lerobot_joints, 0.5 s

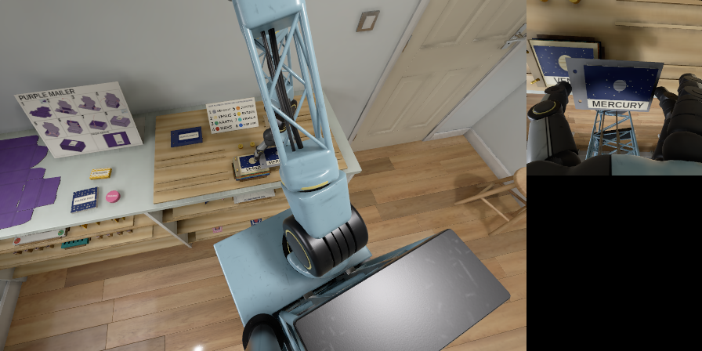R joints -4 35 -23 137 52 16 39, 476 -124 122, 0 -1 -100, -26 -97 0, 148, tips 0 -87 176, 30 112 168, 0 84 178, -30 111 168. Torso joints 646. Camera -1 175 939, 44 -21 -87, -44 -90 0
{"j1.pos": -4.4, "j2.pos": 34.8, "j3.pos": -23.2, "j4.pos": 136.9, "j5.pos": 52.1, "j6.pos": 16.3, "j7.pos": 39.1, "grip.pos": 97, "thumb_x.pos": 0.0, "thumb_y.pos": -87.4, "thumb_z.pos": 175.9, "index_x.pos": 30.3, "index_y.pos": 111.6, "index_z.pos": 167.6, "middle_x.pos": 0.0, "middle_y.pos": 83.6, "middle_z.pos": 178.0, "ring_x.pos": -30.3, "ring_y.pos": 110.6, "ring_z.pos": 167.6, "t1.pos": 645.8}

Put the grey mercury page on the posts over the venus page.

{"j1.pos": -15.2, "j2.pos": 36.1, "j3.pos": -20.6, "j4.pos": 135.9, "j5.pos": 51.1, "j6.pos": 15.2, "j7.pos": 53.2, "grip.pos": 87, "thumb_x.pos": 0.0, "thumb_y.pos": -83.6, "thumb_z.pos": 176.5, "index_x.pos": 30.3, "index_y.pos": 111.1, "index_z.pos": 168.0, "middle_x.pos": 0.0, "middle_y.pos": 78.0, "middle_z.pos": 179.6, "ring_x.pos": -30.3, "ring_y.pos": 110.4, "ring_z.pos": 167.8, "t1.pos": 646.1}
